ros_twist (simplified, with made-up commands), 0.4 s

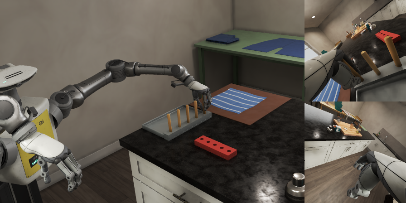R 542 -383 1247, 0 0 -100, 100 0 0, 71, tips 11 7 134, 25 95 136, 6 95 135, -11 96 131. L 679 648 981, 23 -8 -97, -92 30 -25, 6, tips 16 -34 134, 25 -57 136, 6 -55 134, -11 -51 131. Base. Camera 1103 -1010 1791, -36 84 -40, 93 35 -11

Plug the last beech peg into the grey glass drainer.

right_twist: {linear: {x: 0.000, y: 0.000, z: 0.000}, angular: {x: 0.00, y: 0.00, z: 0.00}}
right_gripper: {position: 0.071}
right_thumb: {thumb_x: 0.000, thumb_y: 0.000, thumb_z: 0.000}
right_index: {index_x: 0.000, index_y: 0.000, index_z: 0.000}
right_middle: {middle_x: 0.000, middle_y: 0.000, middle_z: 0.000}
right_ring: {ring_x: 0.000, ring_y: 0.000, ring_z: 0.000}
left_twist: {linear: {x: 0.000, y: -0.002, z: -0.019}, angular: {x: 0.00, y: 0.00, z: 0.00}}
left_gripper: {position: 0.009}
left_thumb: {thumb_x: -0.001, thumb_y: 0.020, thumb_z: 0.003}
left_index: {index_x: 0.001, index_y: -0.020, index_z: 0.006}
left_middle: {middle_x: 0.000, middle_y: -0.006, middle_z: 0.000}
left_ring: {ring_x: 0.000, ring_y: -0.004, ring_z: 0.000}
cmd_vel: {linear: {x: 0.000, y: 0.000}, angular: {z: 0.000}}
